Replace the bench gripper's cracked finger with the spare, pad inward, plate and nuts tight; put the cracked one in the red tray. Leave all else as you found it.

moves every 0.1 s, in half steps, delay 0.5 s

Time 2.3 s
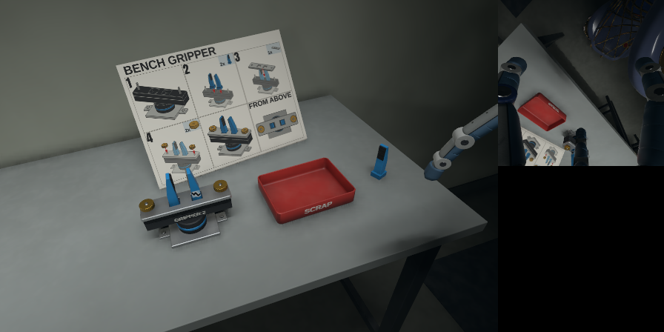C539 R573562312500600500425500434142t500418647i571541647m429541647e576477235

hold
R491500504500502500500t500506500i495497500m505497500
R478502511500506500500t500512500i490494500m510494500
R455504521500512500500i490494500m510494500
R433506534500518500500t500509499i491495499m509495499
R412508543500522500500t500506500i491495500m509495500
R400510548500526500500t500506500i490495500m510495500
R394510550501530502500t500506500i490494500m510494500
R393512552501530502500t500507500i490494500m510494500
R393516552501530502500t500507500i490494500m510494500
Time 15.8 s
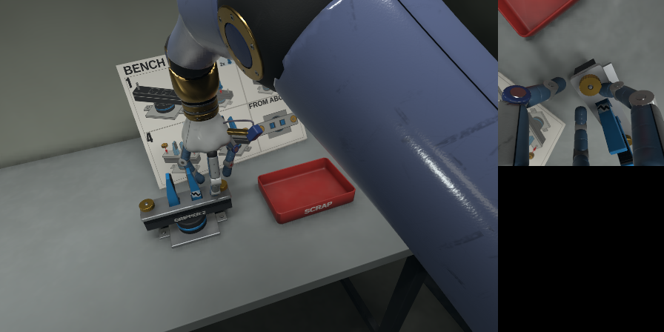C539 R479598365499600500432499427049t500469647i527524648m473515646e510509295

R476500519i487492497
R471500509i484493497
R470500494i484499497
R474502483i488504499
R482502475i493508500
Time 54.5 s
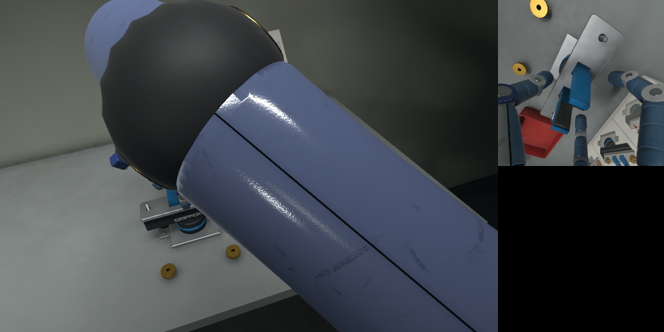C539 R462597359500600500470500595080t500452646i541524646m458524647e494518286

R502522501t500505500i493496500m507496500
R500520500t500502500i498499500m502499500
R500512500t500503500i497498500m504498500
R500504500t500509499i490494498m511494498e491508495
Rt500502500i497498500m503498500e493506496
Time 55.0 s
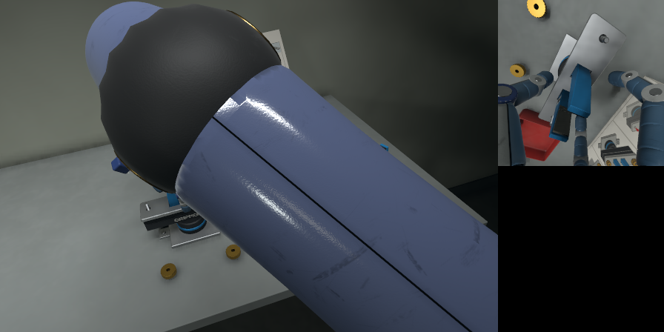C539 R462599359500600500470500596078t500453646i541524646m459523647e494519286

Rt500506499i492496498m507496498
Rt500510498i490493497m510493497
Rt500514497i485491496m514491496
R500496500t500514497i489491497
R500492500t500519496i489490497m511489496
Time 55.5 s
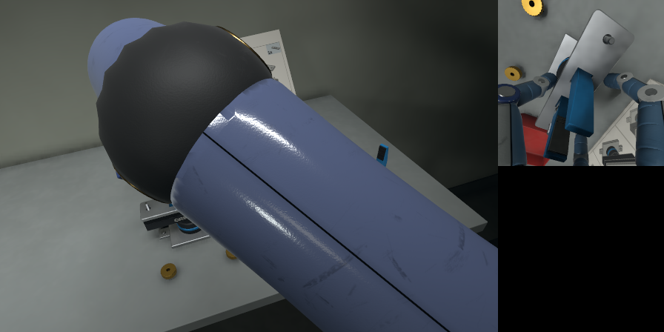C539 R462602359500600500470500596062t500458646i533519646m468519646e493520285

R500488500t500520495i493489497m507489497
R500486500t500519496m506488497
Rt500518496i495488497
hold
Ri496487497m505487497
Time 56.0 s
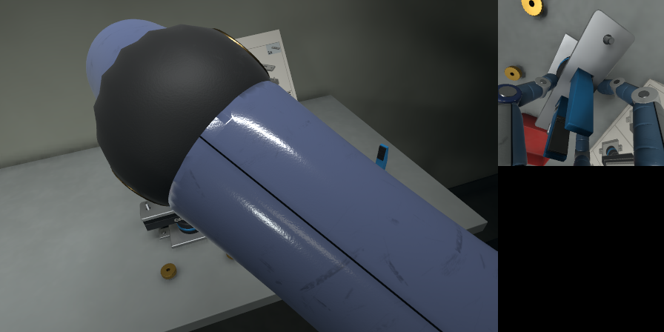C539 R462601359500600500470500596052t500459646i525518644m476517645e493520285

hold
R500496500i496487497m504487497
R500486500
R500474500i497487497m503487497
R501464498i489492495m511492495
R500454500
R500436500
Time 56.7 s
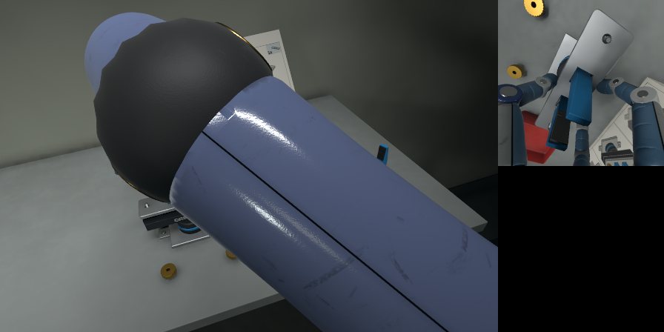C539 R462600359500600500471500596051t500458647i525516645m476516645e493519285

R502420499i493491497m508489496
R505420491
R508434479
R512460454i495489497m505488497
R521484429
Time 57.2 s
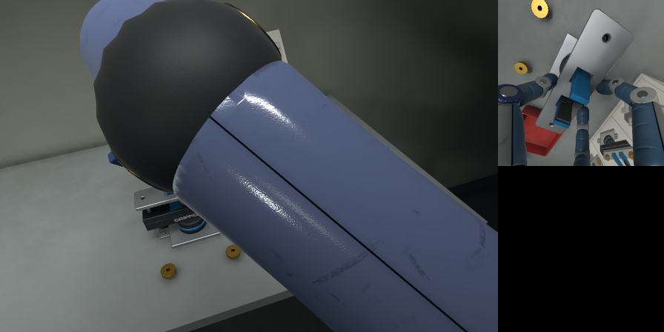C539 R462591359499600501470499596048t500459647i521517644m479518644e495516285

R527500412e510442416
R530512411499502498500e513448419
R520536431
R513560458i496488497m505487496
R505584481
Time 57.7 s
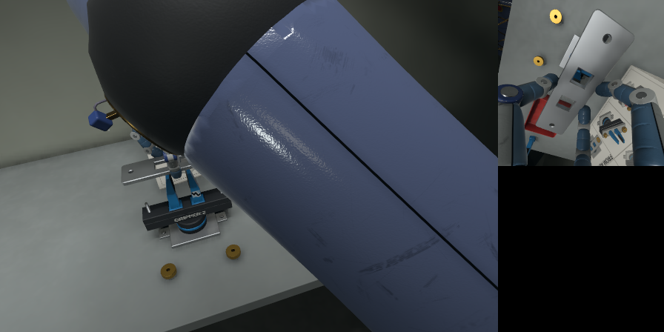C539 R464576352499600501470499596048t500459647i521517644m479518644e499504275

R502598492
R501604498
R502600501e469540517
R502584501i496488497m504487497
R502566501
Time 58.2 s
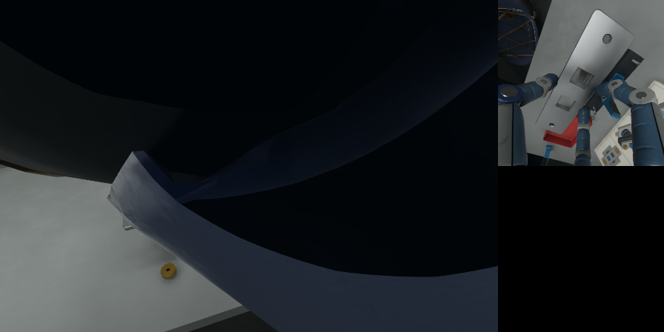C539 R470585335500600500471500596048t500459647i521517644m479517644e500498264

R502544501
R500526500t500514497i497491498m503491498
R501512498t500505499i499497499m501497499
Rt500499500i501500500m500501500
Rt500499500i501501500m499501500
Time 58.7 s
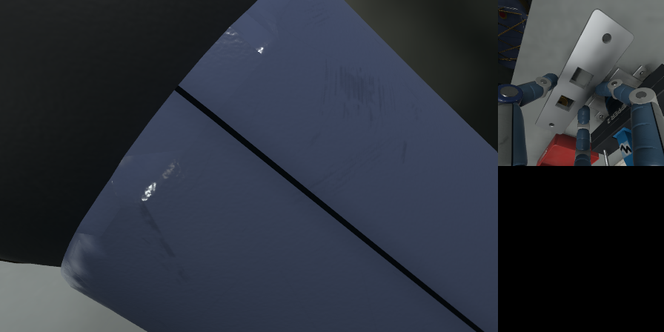C539 R470610335500600500471500596048t500459647i521517644m479517644e492508268

Rt500499500i502501500m498501500
Rt500499500i502501500m497501500
Rt500495500i508503501m492503501
Rt500493500i513505502m486505502
Rt500496500i513504502m487504502
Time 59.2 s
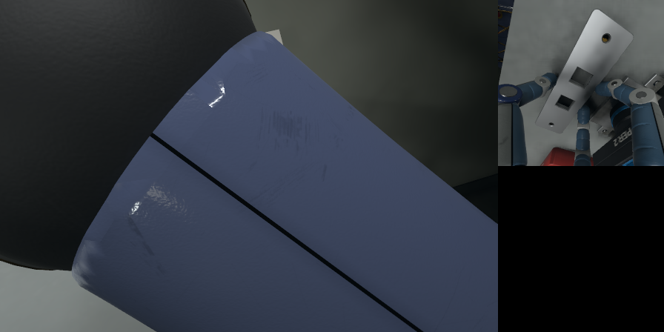C539 R470616334500600500471500596050t500456647i522517644m479518644e492509269

Rt500500499i510502501m490502501
Rt500504499
Rt500504499m497500500
Rt500503500
hold
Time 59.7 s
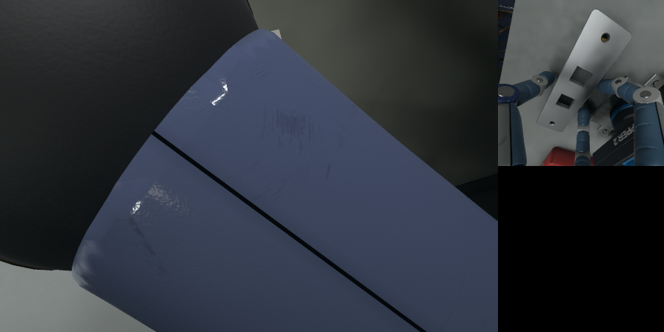C539 R470616334500600500471500596067t500451647i531521645m469522646e492509269

hold
R500484500
R500464500t500503500i498499500m502498500
R500438500t500508500i493496500m507496500
R499416502500502500500t500512500i490494500m510494500
R499398502500514500500t500512500i490494500m510494500e523466475
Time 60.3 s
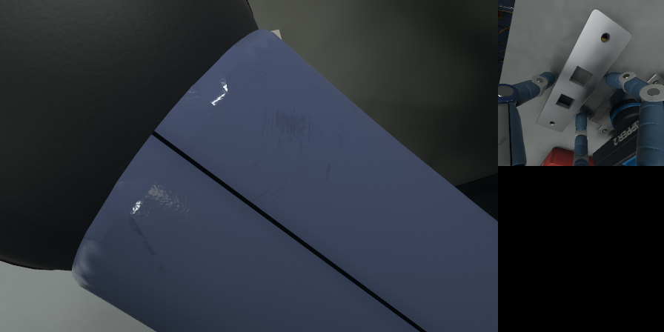C539 R470616334500600500471500596073t500455646i538522646m462523646e492509269

R501390504500526500500e521470477
R498396516500534500500t500504499i495497499m505497499e515482490
R499412535499536498500t500501500i500500501m501499500e505498512
R497440559499538498500i500500501m501500500e494520540
R496464578500538500500t500505499i494497499m506496498e488538561
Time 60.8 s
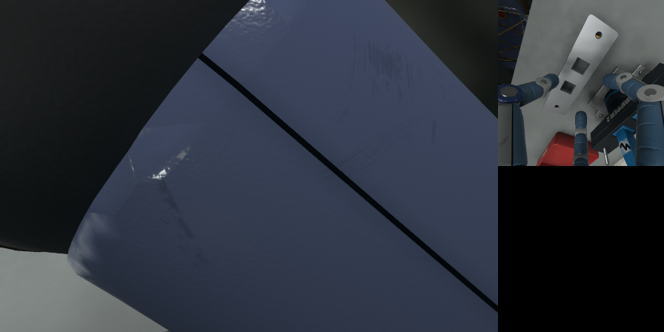C539 R470601335500600500473500596057t500464647i532518646m468518647e497502265

R496488584500536500500t500501500i498499500m501499500e488550569
R496508576500530500500t500502500i496498499m503498500e490552568
R498536553499518502500t500506498i492495497m508496498e489544549
R499560529t500501500i499499500m501500500e489534526
R499570510t500505499i493496498m507497498
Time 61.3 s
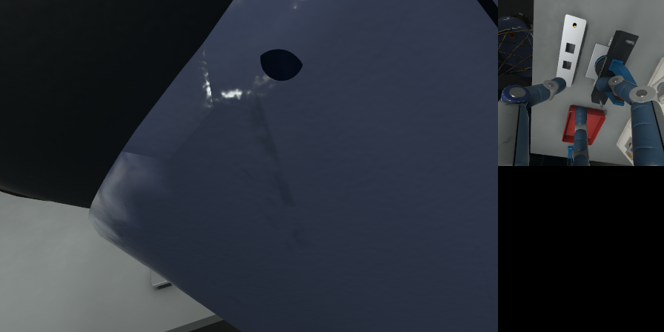C539 R469578344500600500504500600046t500469646i527516647m473515646e498503270

R501570504502500501500t500497502i505503502m496503502
R502554501
R500538500t500500501i501501502m499500502
R500518500t500504500i497498501m503498501
Rt500505500i496498500m504497500
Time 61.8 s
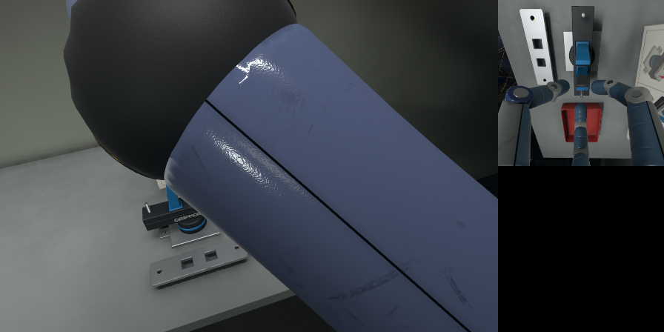C539 R469586358500600499522500598032t500475645i520512645m480512645e495514281

Rt500505500i495497500m505497500
Rt500505500i495497500m505497500
Rt500505500m505497500
Rt500505500i495497500m505497500
Rt500501500i495497500m505497500
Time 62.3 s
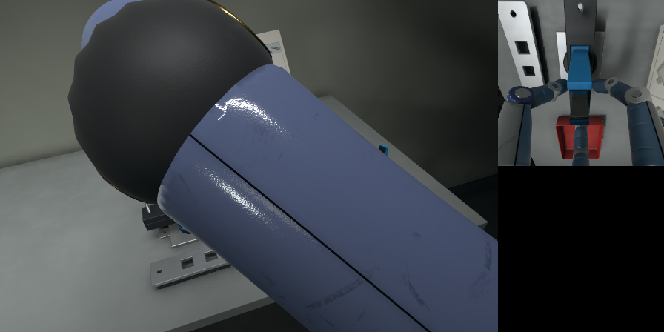C539 R469597358500600500522500598032t500476646i521512647m480512647e493516282

Rt500499500i499500500m505497500
Rt500503499i496498498m503498498
Rt500510496i491494494m509495494
Rt500515494i485491492m513493492
Rt500511495i488492493m510494494
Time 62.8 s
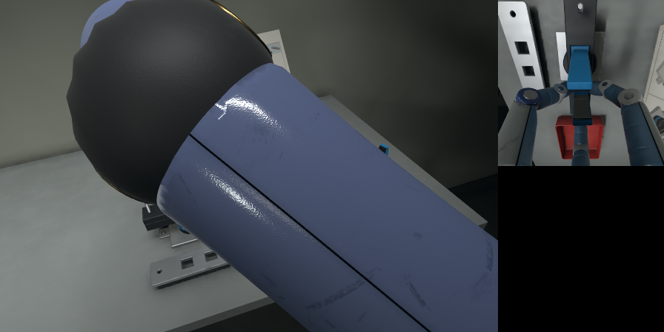C539 R469597358500600500522500598019t500482647i516509647m486508647e493516282

hold
R500500500i489491494
hold
hold
R500488500
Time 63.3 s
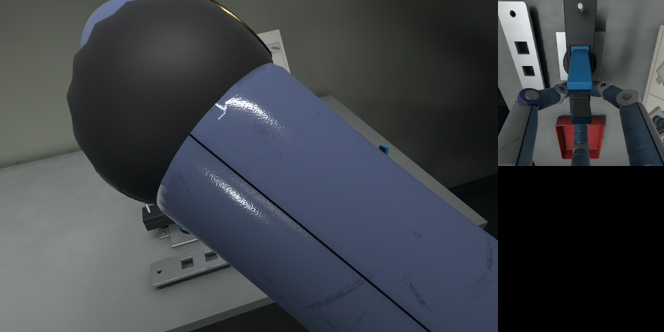C539 R469597358500600500522500598014t500483647i513509647m489506646e493516282

R500474500
R500460500
R502454501i490490493
R514448504
R529450508500496500500
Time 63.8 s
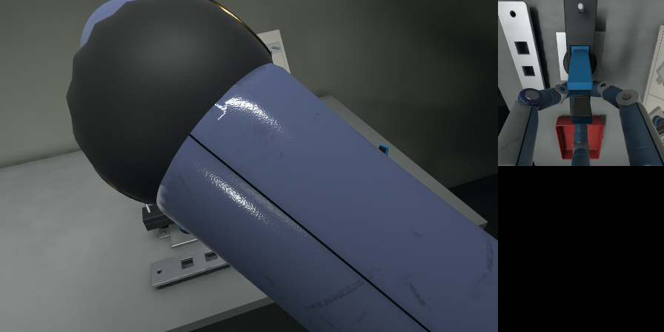C539 R469596358500600500522500598015t500483646i514509647m489506646e493516282

R556474515500476500500
R581500524498450499500i490490494m508495496
R604516530498424499500t500511495i489490493m509494495e538476522
R615522533500410500500t500512494i487489492m510494494
R620526532501404498500t500514494i486488491m512493493
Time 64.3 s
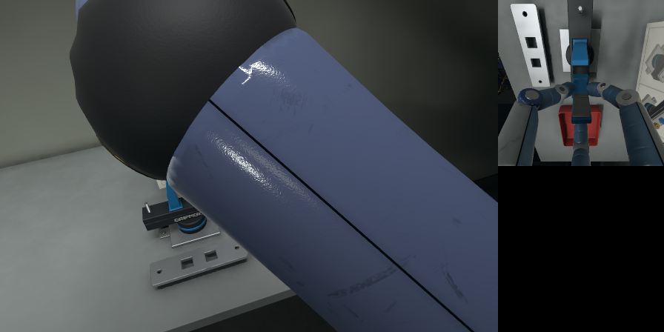C539 R472584359500600501521499598015t500483647i514508646m489506646e497511281

R620528532501402498500t500514493i485487490m513492492
R608532531500410500500
R590538526500424500500m512492493
R560540516501452498500
R529536508
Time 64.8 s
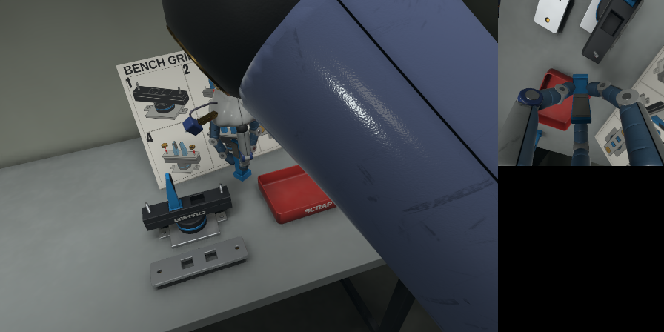C539 R499588366500600500455500589014t500483646i514508646m489506646e508504287

R510522501e494510507
hold
hold
hold
R499518502
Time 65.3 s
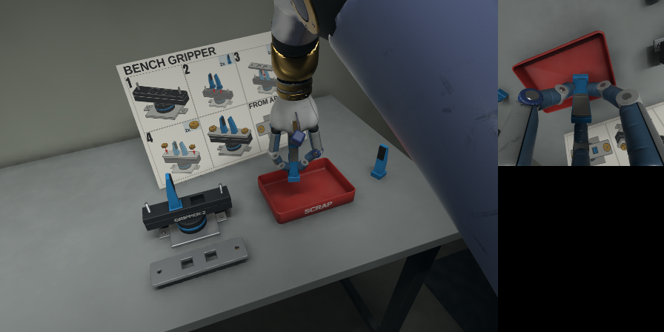C539 R519597371500600500415500552014t500483646i514508646m490506646e518504296

R500538500
R500548500
R500548500i486486490m511492493
R500538500
R501524498
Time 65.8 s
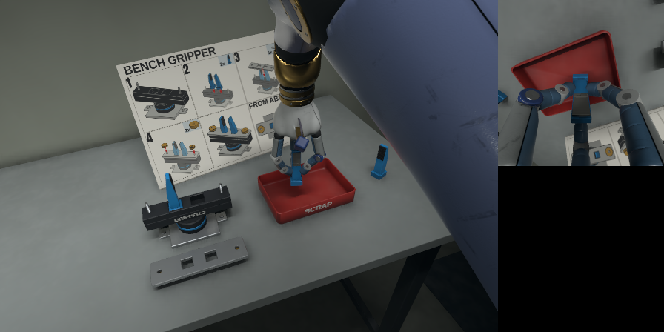C539 R519600371500600500415500553014t500483646i514508646m490506646e517505296

hold
hold
hold
Rt500511495i489490493m508495495
R498502499t500504498i496496498m503498498
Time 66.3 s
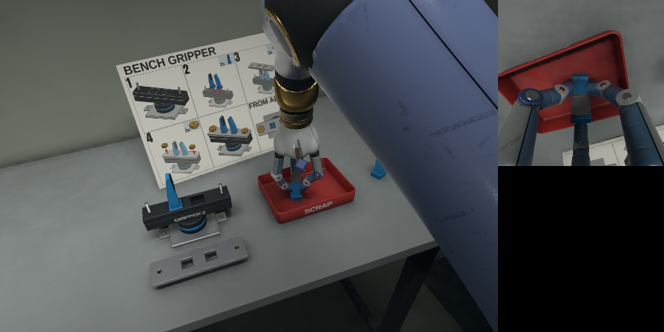C539 R519610371500600500415500553014t500483646i514508646m490506646e516509299

Rt500499500i501500500m499500500
Rt500499500i501501500m499501500
R500502500t500498500i502501500m498501500
Rt500498500i502501500m498501500
Rt500495500i505502500m494504500
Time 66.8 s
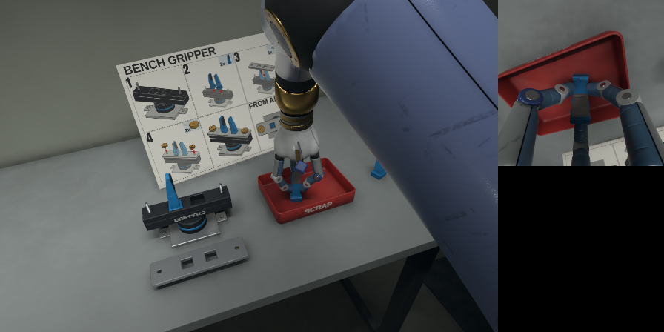C539 R519610371500600500415500553015t500483647i514508646m489506646e516509299

Rt500492500i508504500m490506501
Rt500494500
Ri504503500m493504501
hold
hold
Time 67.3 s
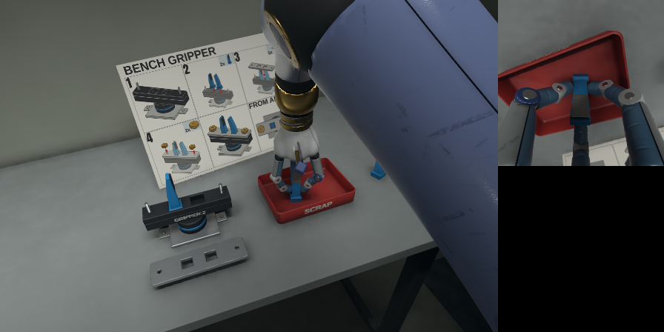C539 R519611371500600500415500553022t500479647i517510646m486508646e516509300

hold
hold
R500482500t500498500i502501500m498501500
R500462500
R500434500t500498500i502501500m498501500
R502416501500496500500e508470477
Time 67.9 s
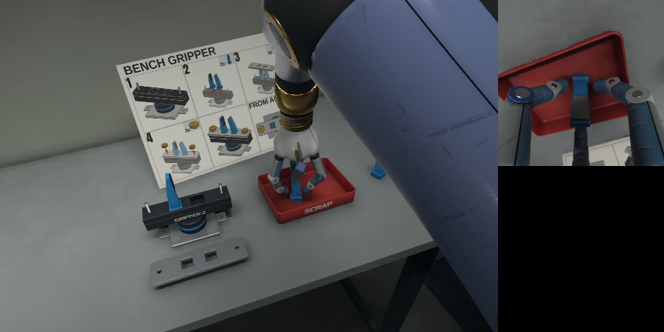C539 R519611371500600500415500553038t500473647i523514646m477513647e516509300

R510414503500482500500e515472481
R523424508500464500500e527476491
R550452515498450499500e539484508
R576480524498442499500e546494523
R599500533498432499500e555502533
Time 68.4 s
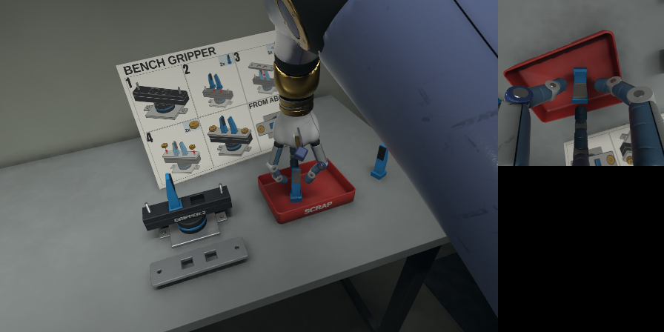C539 R519598371500600501415500552042t500471647i525515647m475514647e518504296

R611508536500424500500e562508539
R617512535500420500500e568514541
R617512535500420500500e570520539
R611512536502424501500e567522536
R597512532502434501500
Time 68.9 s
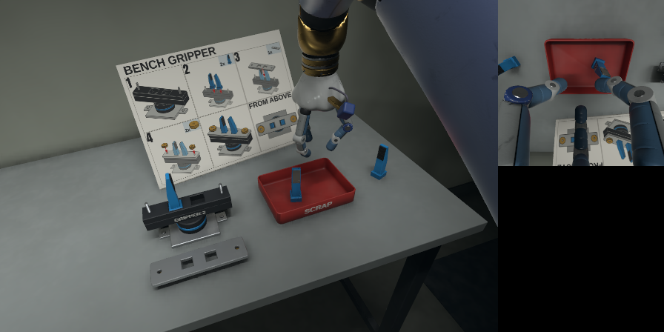C539 R534588376500600500400500508043t500471647i525515647m475514647e528501299

R567516520502460499500
R541518511502484499500
R517510505
R506502502500500500500
R500500500
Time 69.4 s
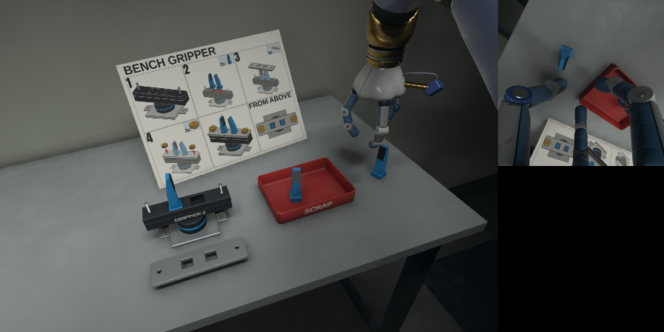C539 R564591385499600499418499442043t500471647i525515647m475514647e546506309

hold
hold
hold
R502512501
R504528499500502500500
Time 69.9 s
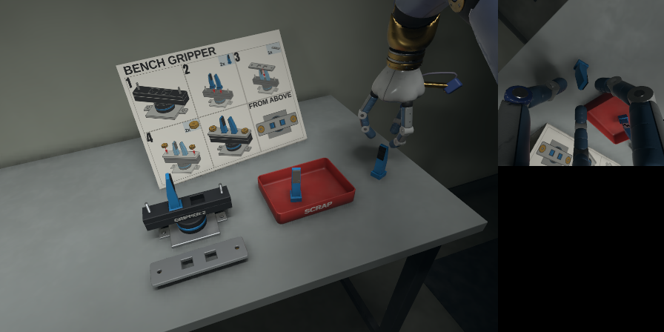C539 R569593386500600500423500437043t500471647i525515647m475514647e549508311

R502546499500504500500
R500558500500504500500
R500558500
R500552500
R500538500
R500526500
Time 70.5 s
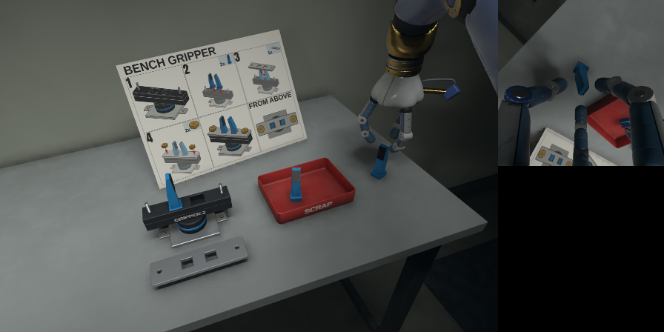C539 R570599386500600500422499438043t500471647i525515647m475514647e549510312

R500512500
hold
hold
Rt500506500i496498500m505497500
hold
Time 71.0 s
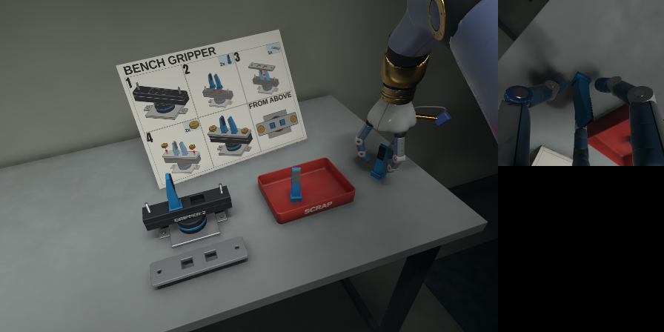C539 R570611386500600499421499438043t500471647i525515647m475514647e550514315

Ri496498500
Rt500506500i496497500m505497500
Rt500505500i496497500m505497500
Rt500506500i496497500m505497500
Rt500506500i496498500m505497500
Rt500505500i496498500m505497500
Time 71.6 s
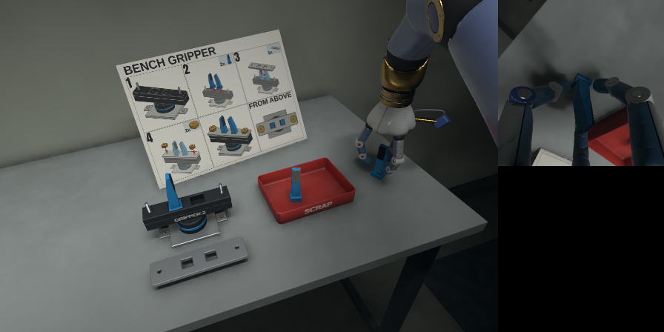C539 R570611386500600500421500438033t500476647i522513647m479512647e550515315

Rt500506500i496498500m505497500
Rt500502499i498499499m502499499
Rt500505497i493496497m507496496
Rt500509495i488493493m512493492
Rt500511494i486492492m515492491
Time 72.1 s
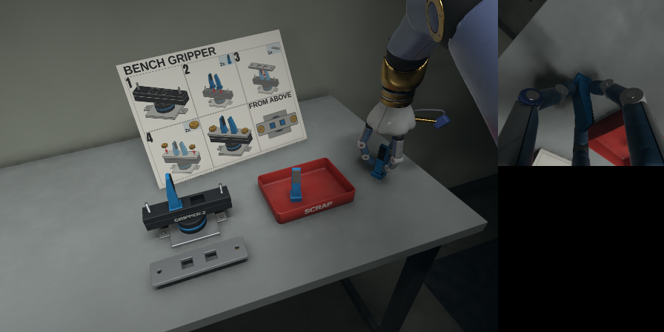C539 R570611386500600500421500438019t500484647i517510647m485509647e550515315

Rt500510495
hold
hold
R500486500
R496470499
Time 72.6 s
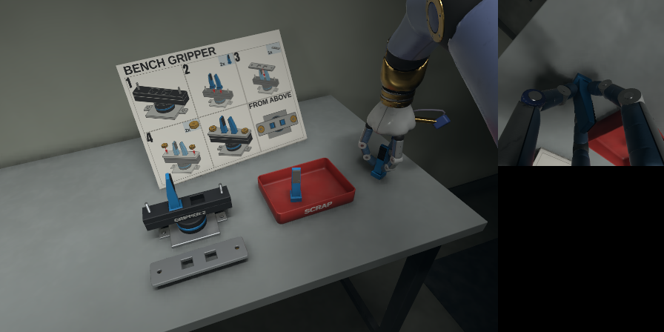C539 R570611386500600500421500438015t500486646i516508646m487507646e550515315

R485450496
R468436489500502500500e478468475
R441434482500508500500e461462467
R414440475500510500500
R396450470498512499500
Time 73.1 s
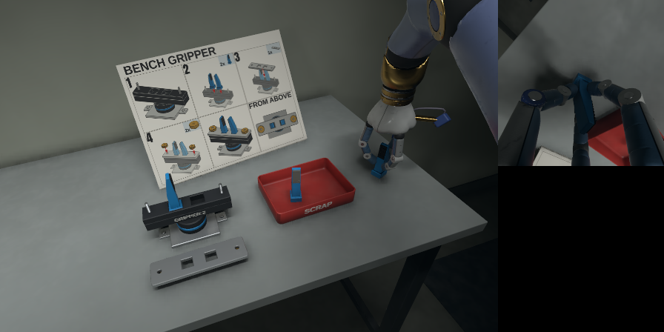C539 R569609386500600500421500438015t500487646i516508646m487507646e550513314

R387458466498512499500
R383464465498512499500
R383462465498512499500
R383464465498514499500m514494493
R383464465500514500500e450490464
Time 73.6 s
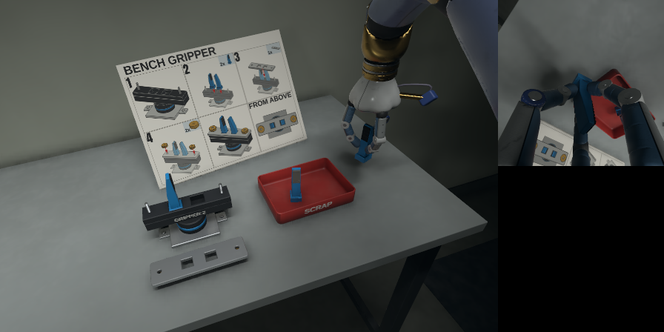C539 R552593381500600500417500444015t500487646i516508646m487507646e540503305

R381466464500512500500
R383468465500512500500
R381472464498512499500
R381476466498512499500
R383486467500512500500
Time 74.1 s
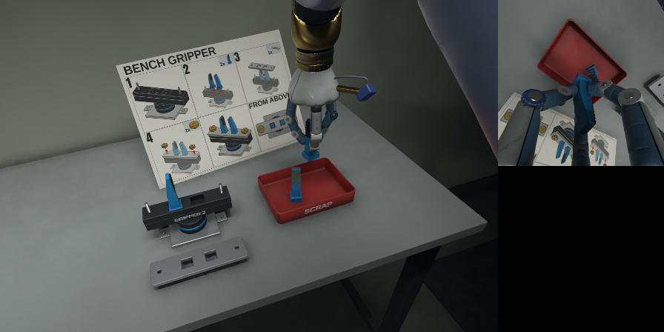C539 R520583372501600500411501454015t500487646i516508646m487507646e527498294

R389498466499512502500i486494493
R399514469499510502500
R414534475500508500500
R444552483e463530498
R473562491e473524501
